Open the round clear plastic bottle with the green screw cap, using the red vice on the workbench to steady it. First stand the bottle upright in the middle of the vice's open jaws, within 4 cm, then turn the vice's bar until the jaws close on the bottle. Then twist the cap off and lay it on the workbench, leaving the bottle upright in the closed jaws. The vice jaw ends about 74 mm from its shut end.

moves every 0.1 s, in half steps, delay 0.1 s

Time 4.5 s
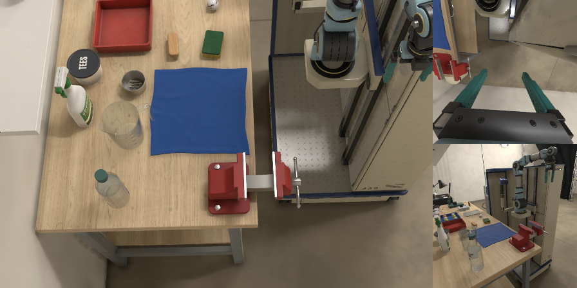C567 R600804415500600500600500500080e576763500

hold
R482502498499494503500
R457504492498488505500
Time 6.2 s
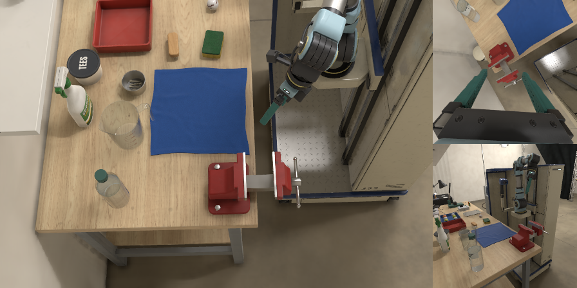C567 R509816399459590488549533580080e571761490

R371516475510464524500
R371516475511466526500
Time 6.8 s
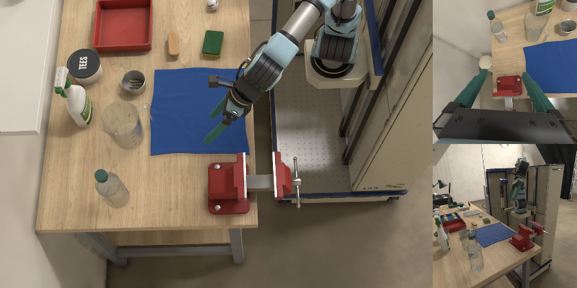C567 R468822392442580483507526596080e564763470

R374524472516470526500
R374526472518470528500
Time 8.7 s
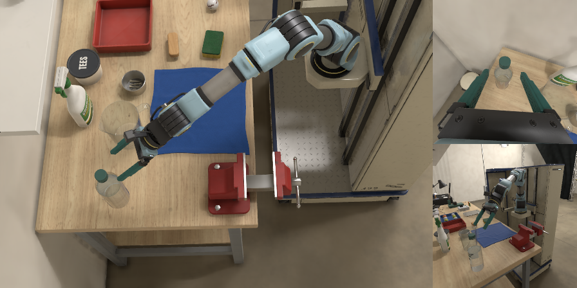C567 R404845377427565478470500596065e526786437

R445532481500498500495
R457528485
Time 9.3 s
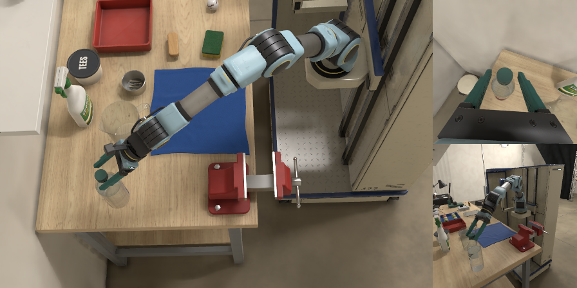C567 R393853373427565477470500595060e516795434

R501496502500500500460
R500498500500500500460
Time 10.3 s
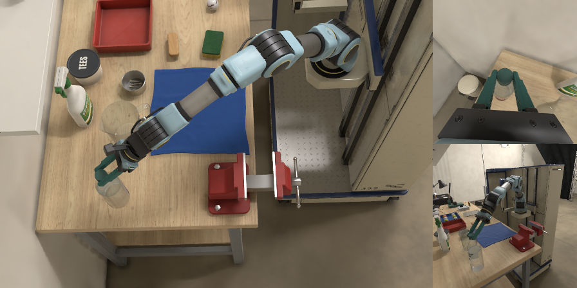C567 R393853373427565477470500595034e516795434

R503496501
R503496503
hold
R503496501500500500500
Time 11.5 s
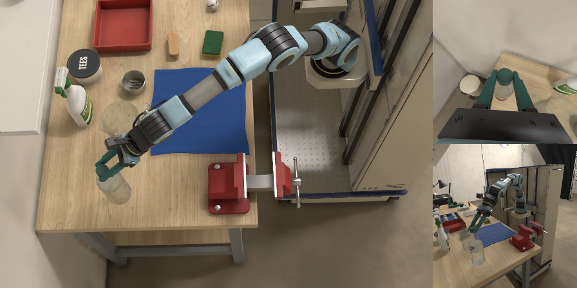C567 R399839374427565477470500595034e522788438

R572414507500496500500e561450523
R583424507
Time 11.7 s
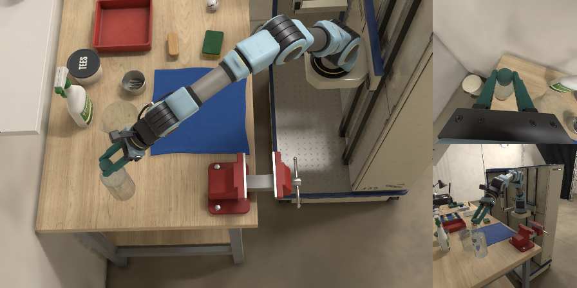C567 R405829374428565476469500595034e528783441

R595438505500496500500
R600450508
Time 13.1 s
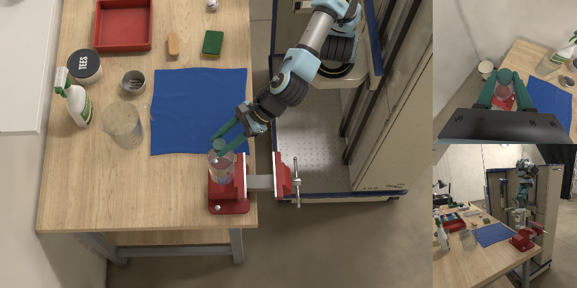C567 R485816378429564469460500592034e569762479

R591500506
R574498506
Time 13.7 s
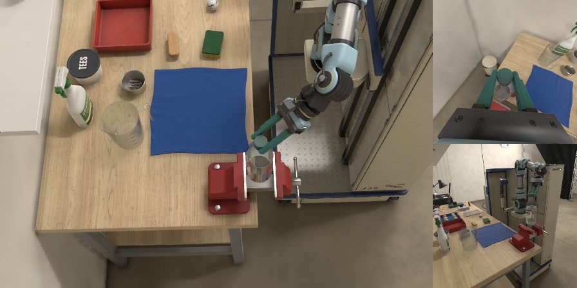C567 R507817379430564469459500591034e572761486

hold
hold
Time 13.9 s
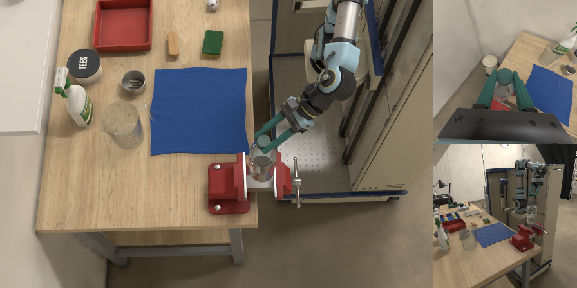C567 R507817379430564469459500591034e572761486

hold
hold
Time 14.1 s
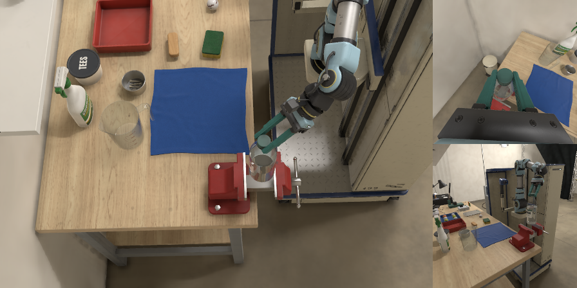C567 R507817379430564469459500591034e572761486

R500496500
R498496501
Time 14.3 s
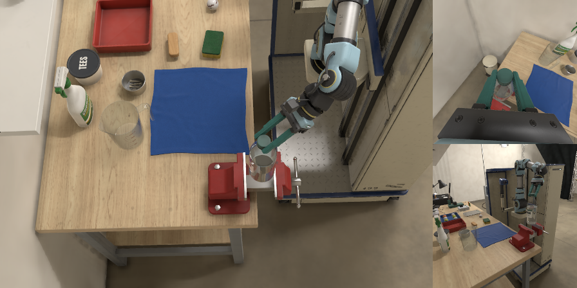C567 R507817379430564469459500591034e572761486

hold
hold
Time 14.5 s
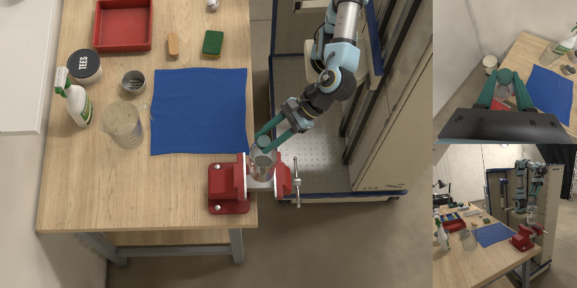C567 R507817379430564469459500591034e572761486

R500498500
R497504499
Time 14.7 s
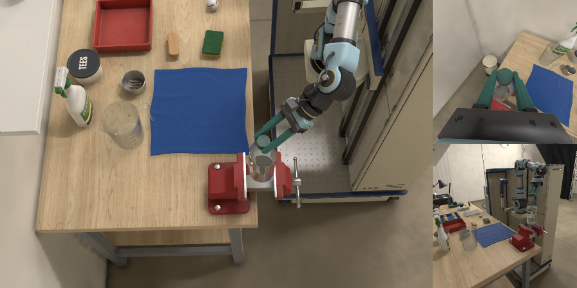C567 R507817379430564469459500591034e572761486

R493510498
R493516498
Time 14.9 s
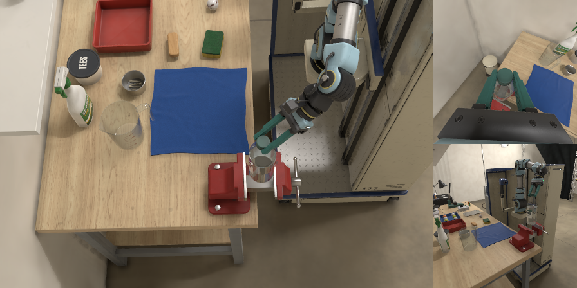C567 R507818378430564469459500591034e571761485

R496522499
R498532501
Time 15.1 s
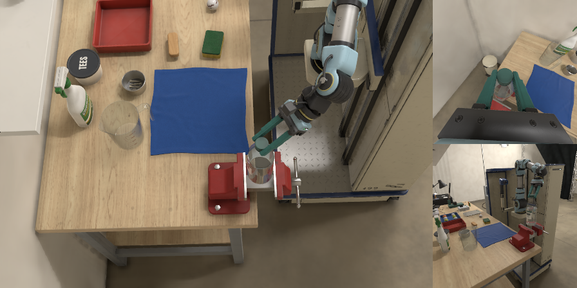C567 R506820378430564469459500591034e571761484

R498540501
R500546500
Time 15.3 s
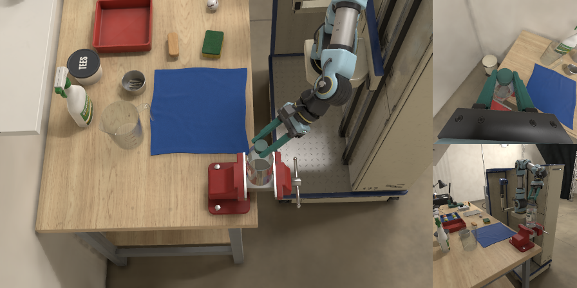C567 R506824378430564469459500591034e571761483

R503546501
R503540501
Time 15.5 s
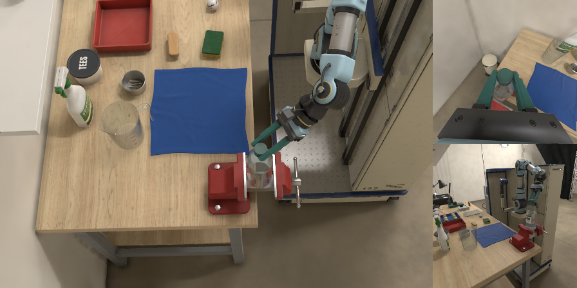C567 R505830378430564469459500591034e571761481

R501532502
R500524500
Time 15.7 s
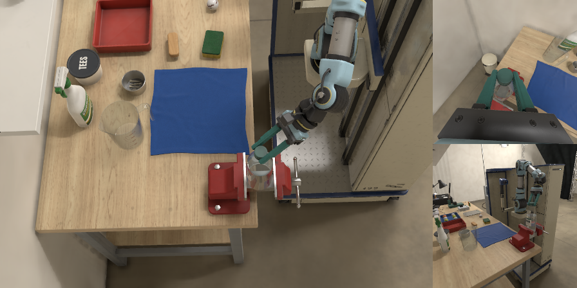C567 R506834378430564469459500591034e571762480

R501516502
R501506502
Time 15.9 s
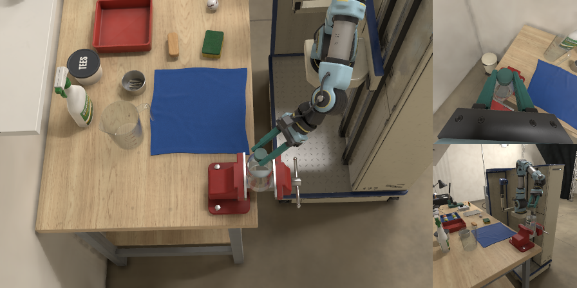C567 R506837378430564469459500591034e571762479

hold
hold
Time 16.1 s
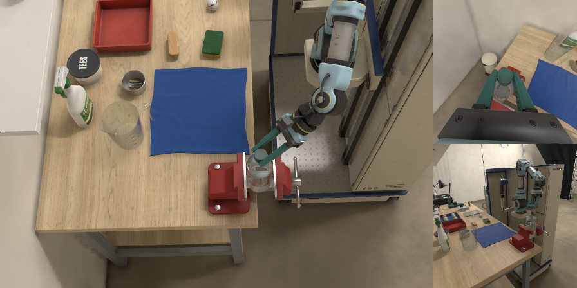C567 R506837378430564468459500591034e571762479

R500506500502500499527
hold
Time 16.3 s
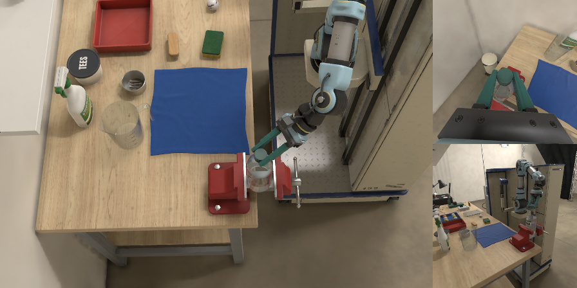C567 R506837378430564469459500591035e571762479

hold
hold
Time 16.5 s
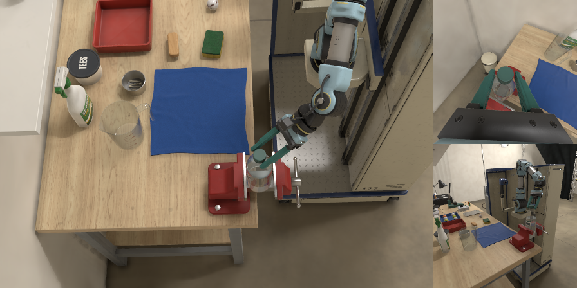C567 R506838378430564469459500591053e571762478

hold
hold
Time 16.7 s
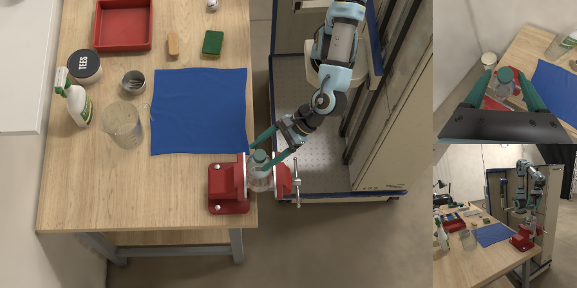C567 R506838378430564469459500591061e571762478

R508490506
R524476513
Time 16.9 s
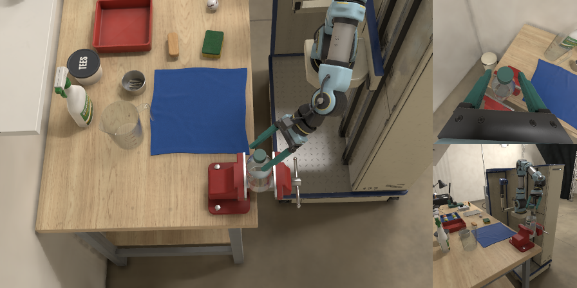C567 R506838378430564469459500591061e571762479

R543470519492510501500
R559476524478524503500
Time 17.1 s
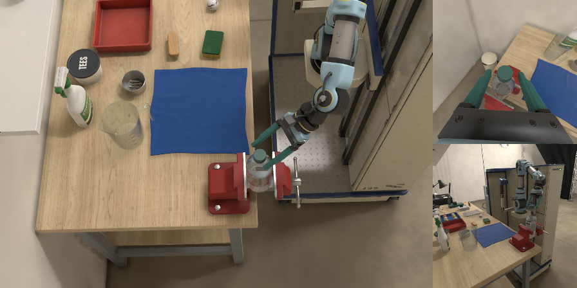C567 R509835380430564469460501592061e572761483

R565496522464538506460
R560520515454546508460
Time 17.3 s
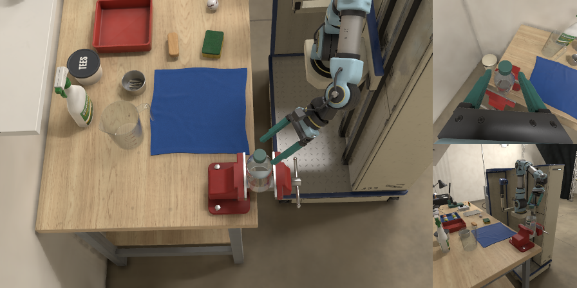C567 R516833382426560470470510595061e573761484

R555540511448548509460
R555550511443548511460
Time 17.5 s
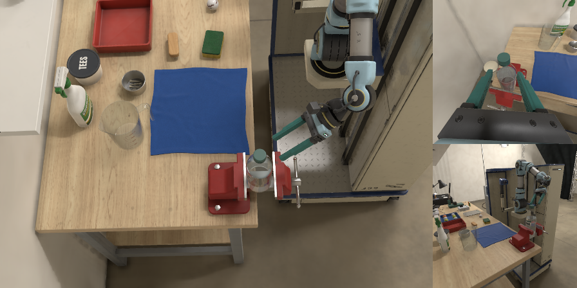C567 R522836383419553474486526596046e573762479

R556554510439546513460
R556554510436544516467
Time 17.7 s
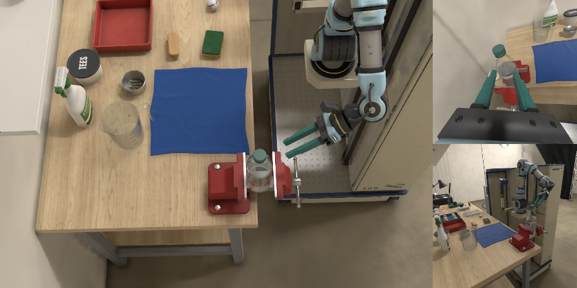C567 R528842385413543478501546589028e574763469

R556554510434540517500e517528380
R556554508432536517500e515540372
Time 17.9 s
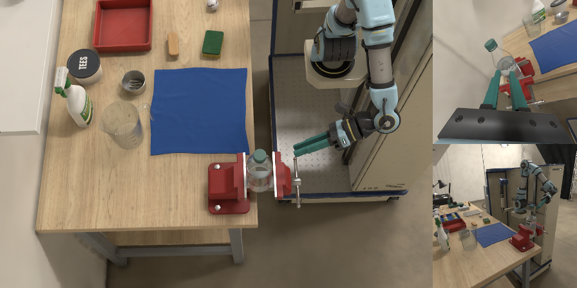C567 R535848386407533483510566575010e576765456

R550558510431532520500e517552367
R541564509429530522500e525568364
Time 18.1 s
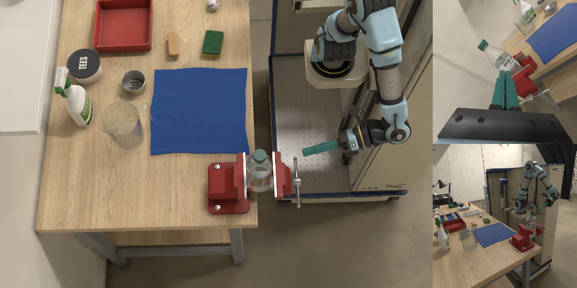C567 R541854386403523488513583554000e578771442

R529568509431524522500e522578368
R513570506436518522500e521582383
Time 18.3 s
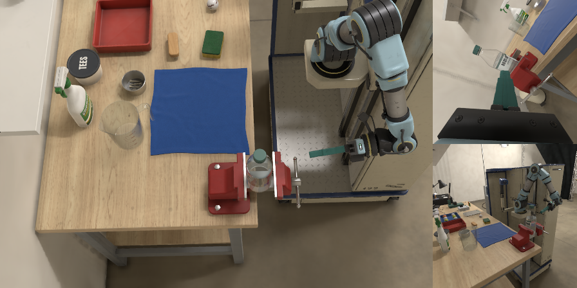C567 R545861387401512494510595530000e581779428

R498566505449514518500e520576406
R491556503474508509500e513556440
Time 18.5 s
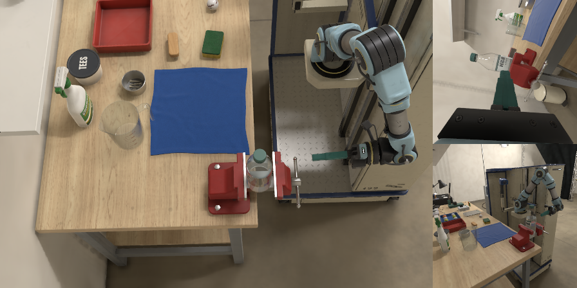C567 R546869388400503498503600508000e583788417

R489540504e503532467
R492520503
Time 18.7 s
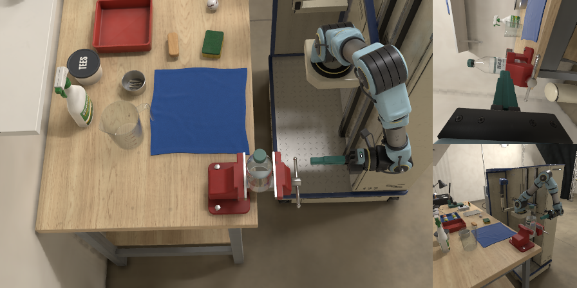C567 R545874388400500501500600501000e583792413

R496504501
hold
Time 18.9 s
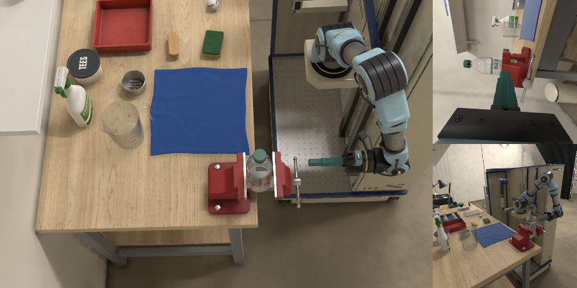C567 R544876388400500500500600501000e583792412

hold
R486508503
R470520506498498501500
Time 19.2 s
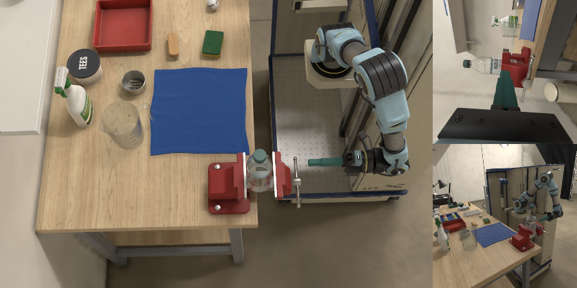C567 R544876388400500500500600501000e583792412

R456532509
R453538510
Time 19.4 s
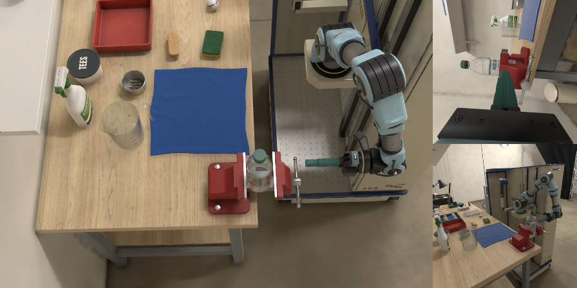C567 R540879389400500500500600500000e582794410

R464536512
R477530512
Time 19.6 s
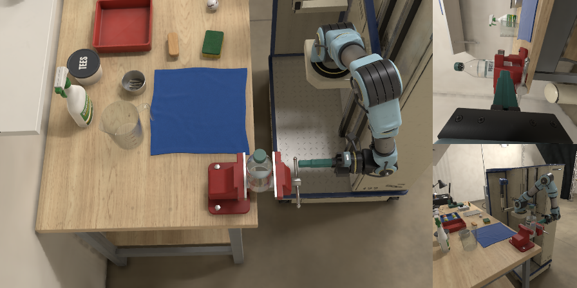C567 R535883390400500500500600500000e580797407

R489530512
R496534512
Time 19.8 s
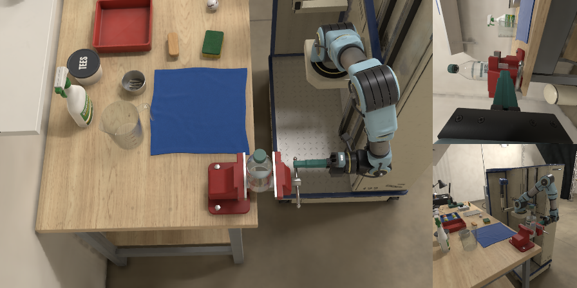C567 R533886392400500500500600500000e580800405

R499544509
R500556500e500552464
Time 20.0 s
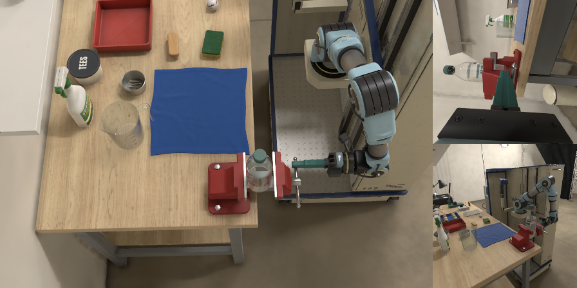C567 R533890392400500499500600500000e581803403

R500568481e498564458
R499572460e498568458
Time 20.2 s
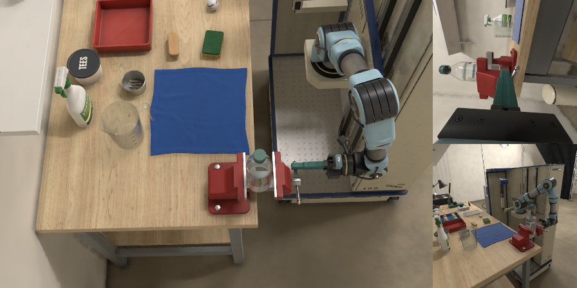C567 R533896392400499500499600500000e580810398

R499554437499500498500e498556469
R500530420
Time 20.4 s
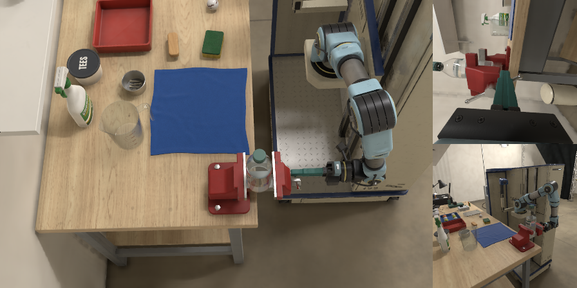C567 R533903387400499500499600500000e580816395

R500498413
R499470418
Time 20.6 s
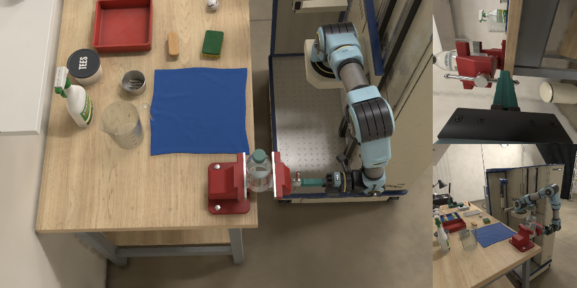C567 R532905378400499500499600499000e580818394

R500442432
R499422456
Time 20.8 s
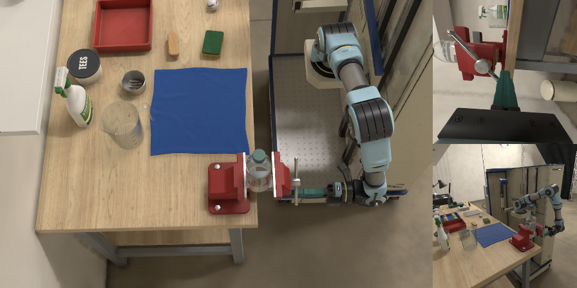C567 R532902370400500500500600499000e580815395

R498410488e488432540
R497410516e487426547
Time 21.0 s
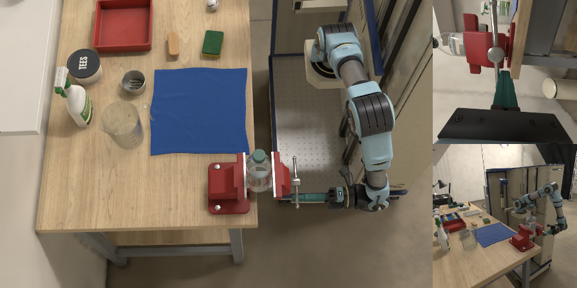C567 R532894367400501500501600500000e579808399

R497420546
R498440568
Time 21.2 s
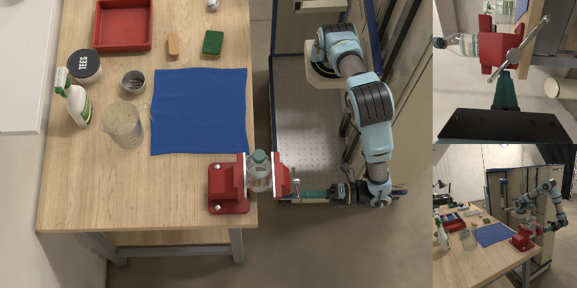C567 R532885369400501499501600499000e578800405

R497470584
R496502586
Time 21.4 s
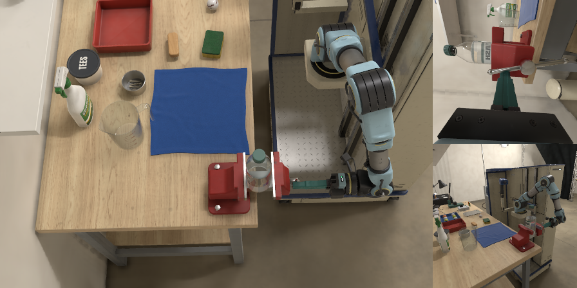C567 R532880377400501499501600499000e578796409

R496534580
R496556569
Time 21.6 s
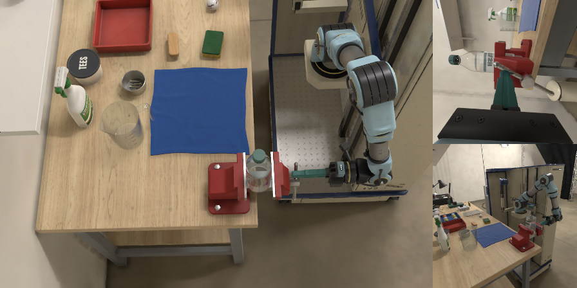C567 R532882385400500498500600499000e579796408

R498572543e501558455
R498576518
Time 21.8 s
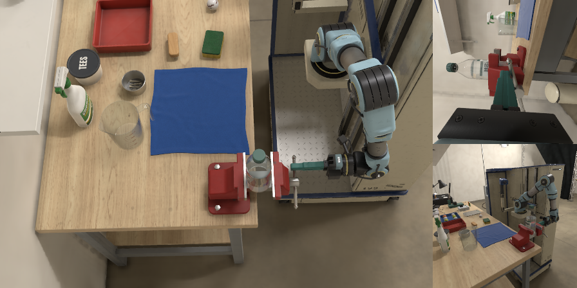C567 R531888391400500499500600499000e580802404

R498564501
R498550494
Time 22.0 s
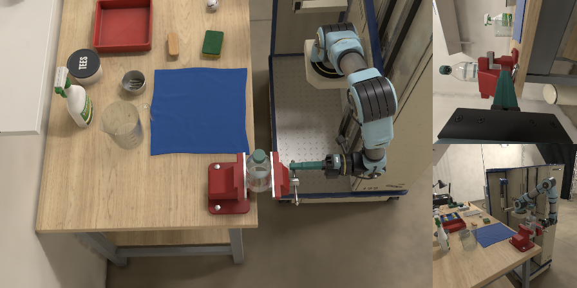C567 R531895392400499499499600499000e580808399

R500530487
R500522487
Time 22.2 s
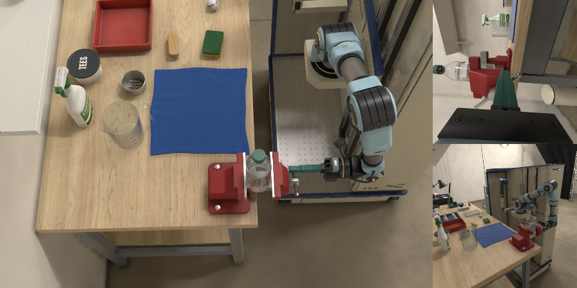C567 R531900391400499500499600499000e580812397

R499512492
hold
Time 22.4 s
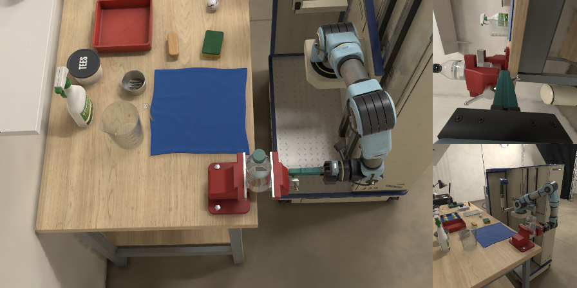C567 R531901390400499500499600499000e580813397

hold
hold
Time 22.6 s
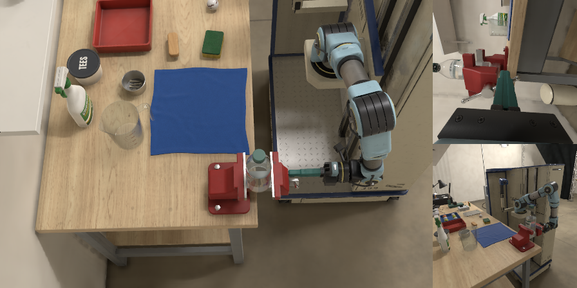C567 R531902390400500500500600499000e580813397

R518490504
R537480508497500497500
R555470506482500489500
